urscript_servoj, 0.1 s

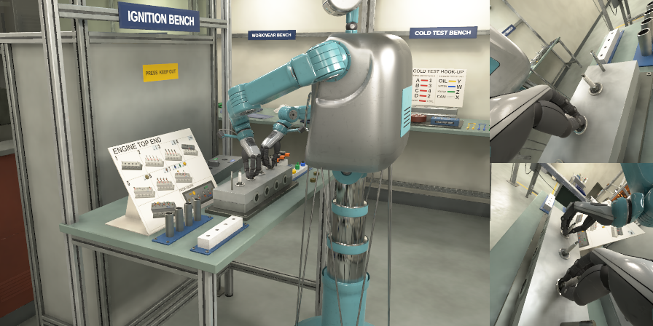R joints 31 43 -60 111 50 -52 -7, 364 -112 105, -1 -1 -100, 46 89 -1, 6, tips 14 37 124, 23 59 125, 6 58 123. L joints 69 1 -100 59 95 -101 -148, 364 59 106, -1 -1 -100, 88 -48 -1, 0, tips 28 -44 122, 24 -56 126, 6 -50 123. Torso joints 450. Base. Camera -394 1513 572, 46 -85 -25, -88 -48 0
servoj([0.5418, 0.7548, -1.0472, 1.9416, 0.8728, -0.9118, -0.1235]) # right
rq_move(239) # right
set_thumb([0.014, 0.037, 0.124]) # right
set_index([0.023, 0.059, 0.125]) # right
set_middle([0.006, 0.058, 0.123]) # right
servoj([1.1988, 0.0126, -1.7478, 1.0293, 1.6550, -1.7586, -2.5776]) # left
rq_move(255) # left
set_thumb([0.028, -0.044, 0.122]) # left
set_index([0.024, -0.056, 0.126]) # left
set_middle([0.006, -0.050, 0.123]) # left
set_torso([0.450])
set_base([0.000, 0.000, 0.0000])

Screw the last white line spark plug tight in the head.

servoj([0.3349, 0.6568, -0.9087, 2.0632, 0.3734, -1.0906, 0.4371]) # right
rq_move(255) # right
set_thumb([0.017, 0.056, 0.117]) # right
set_index([0.022, 0.049, 0.122]) # right
set_middle([0.006, 0.054, 0.121]) # right
servoj([1.2023, 0.0246, -1.7480, 1.0390, 1.6507, -1.7572, -2.5668]) # left
set_thumb([0.018, -0.058, 0.117]) # left
set_index([0.021, -0.044, 0.121]) # left
set_middle([0.006, -0.046, 0.120]) # left
set_base([0.000, 0.000, 0.0001])
